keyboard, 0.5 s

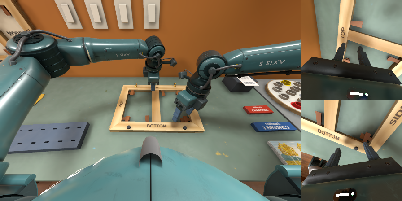R 127 336 233, -13 99 -7, 83 15 53, 70. L 12 332 421, 0 96 27, -1 27 -96, 38. Base. Head 0 47. Camera 1219, 0 73 68, 100 0 0

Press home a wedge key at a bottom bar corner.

R> d56 f16 w24 i2 e29 l7 z40 L> a21 f1 s136 k12 l1 z67
